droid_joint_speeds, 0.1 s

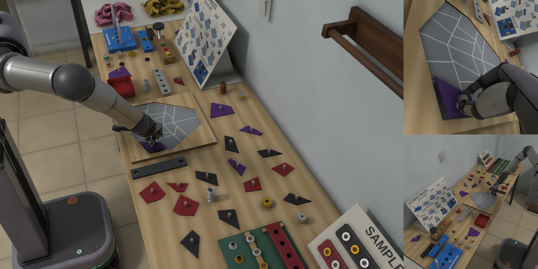R joints 117 50 15 106 26 -7 -118, 444 -198 34, 0 0 -100, 62 78 0, 2, tips 13 29 105, 13 50 106, 5 37 58, -9 34 52. Torso joints 827. Base. Camera 293 -1203 1002, 23 69 -68, 95 -32 -1

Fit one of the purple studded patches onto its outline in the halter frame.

[-0.30, 0.42, 0.38, 0.01, -0.03, 0.23, -0.14, 1.00, 0.000, 0.000, 0.000, 0.000, 0.000, 0.000, 0.000, 0.000, 0.000, 0.000, 0.000, 0.000, -0.001, 0.000, 0.000, 0.00]
